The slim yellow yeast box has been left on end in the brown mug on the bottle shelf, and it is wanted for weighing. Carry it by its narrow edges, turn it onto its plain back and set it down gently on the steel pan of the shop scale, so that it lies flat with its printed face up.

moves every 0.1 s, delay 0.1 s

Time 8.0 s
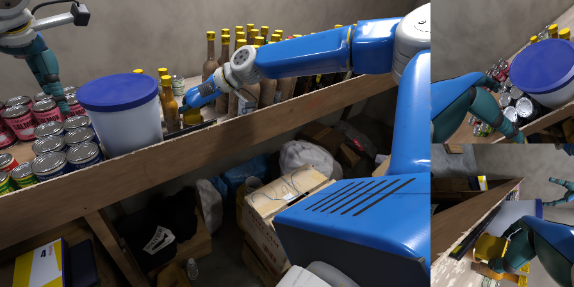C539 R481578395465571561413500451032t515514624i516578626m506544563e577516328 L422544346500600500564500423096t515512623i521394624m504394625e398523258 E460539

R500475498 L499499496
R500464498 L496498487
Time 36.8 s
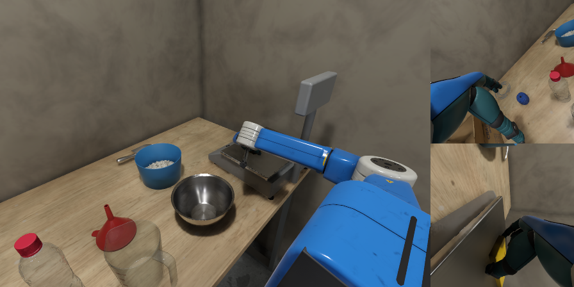C532 R534611429556571544438500579046t515505624i515588625m506544573e584571333 L394546270500600500568500427096t515512623i521394624m504394625e376528181 E457531

R497465490
R497460483
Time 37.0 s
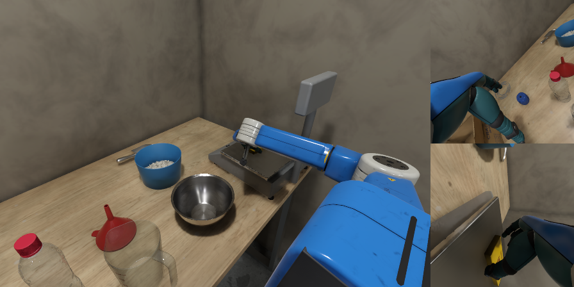C532 R534607428556570544438500579050t515502624i515591625m506544574e584569333 L394546270500600500568500427096t515512623i521394624m504394625e376527181 E457531

R499460473
R501466464
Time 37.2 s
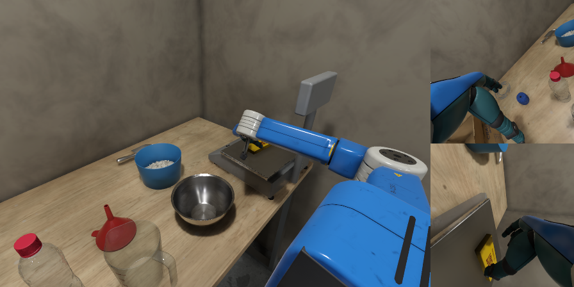C532 R533601426556570544438500579051t515502624i515591625m506544574e586564332 L394546270500600500568500427096t515512623i521394624m504394625e376527181 E457531

R502470458
R502473457
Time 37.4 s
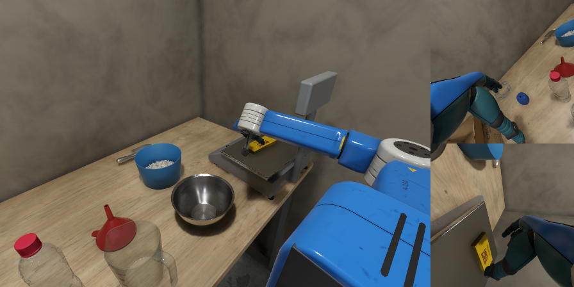C532 R533592418556570544438500579051t515501624i515592625m506544574e590558330 L394546270500600500568500427096t515512623i521394624m504394625e376528181 E457531

R502475459
R502477463
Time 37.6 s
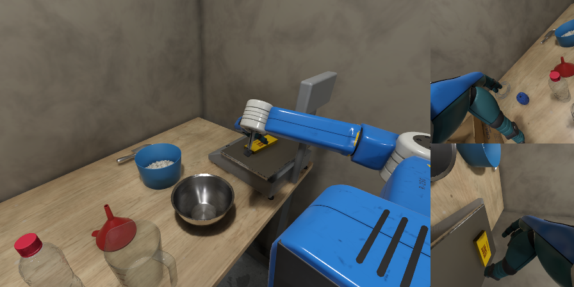C532 R534587410556570544438500578051t515501624i515592625m506544574e593554327 L394546270500600500568500427096t515512623i521394624m504394625e376528181 E457531

R502481470
R502485476
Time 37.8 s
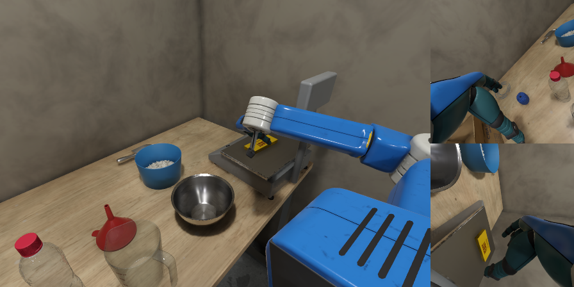C532 R534582403555570544438500578051t515501624i515592625m506544574e596554324 L394546270500600500568500427096t515512623i521394624m504394625e376528182 E457531

R502492486
hold
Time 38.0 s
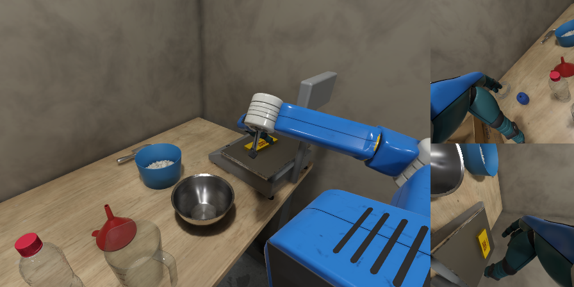C532 R534579398556571544438500578051t515501624i515592625m506544574e597556323 L394546270500600500568500427096t515512623i521394624m504394625e376528182 E457531

hold
hold
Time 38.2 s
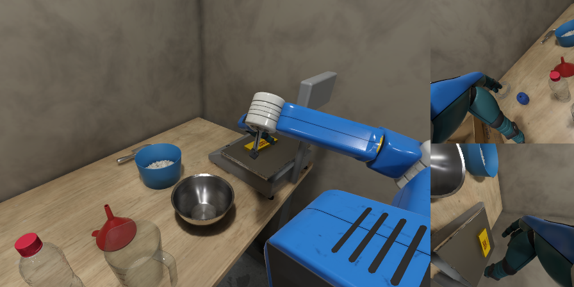C532 R534579396556571544438500578051t515501624i515592625m506544574e597556322 L394546270500600500568500427096t515512623i521394624m504394625e376528182 E457531

hold
hold
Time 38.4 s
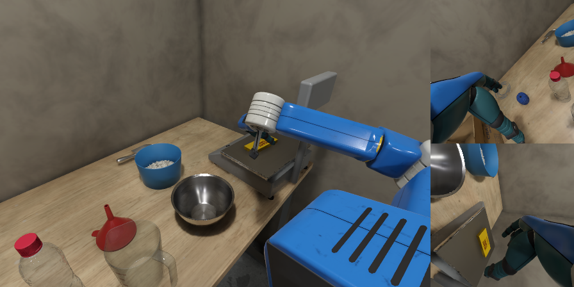C532 R534579396556571544438500579051t515501624i515592625m506544574e597556322 L394546270500600500568500427096t515512623i521394624m504394625e376528181 E457531

hold
hold
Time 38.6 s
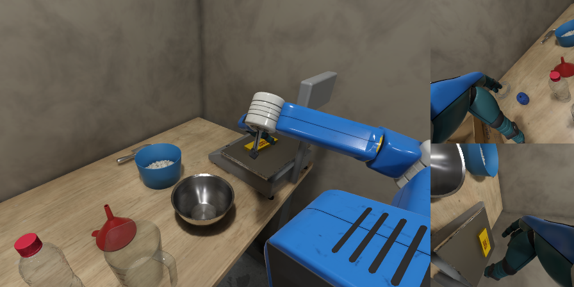C532 R534579396556571544438500579051t515501624i515592625m506544574e597556322 L394546270500600500568500427096t515512623i521394624m504394625e376528181 E457531

hold
hold
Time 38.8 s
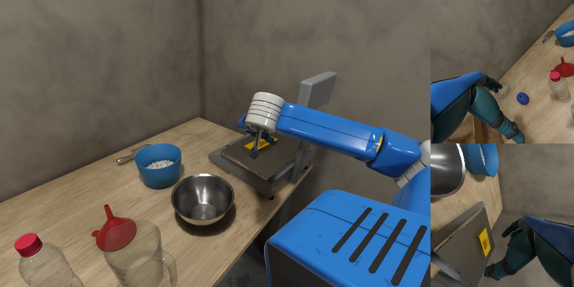C532 R534579396556571544438500579051t515501624i515592625m506544574e597556322 L394546270500600500568500427096t515512623i521394624m504394625e376528182 E457531

hold
hold
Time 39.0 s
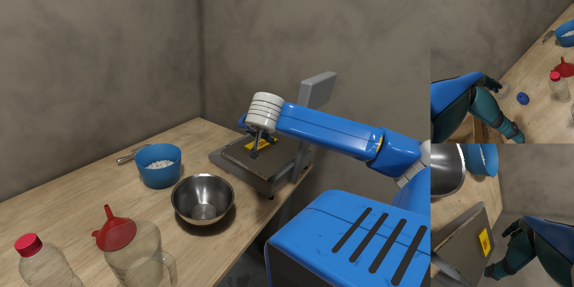C532 R534579396556571544438500579051t515501624i515592625m506544574e597556322 L394546270500600500568500427096t515512623i521394624m504394625e376528181 E457531

done
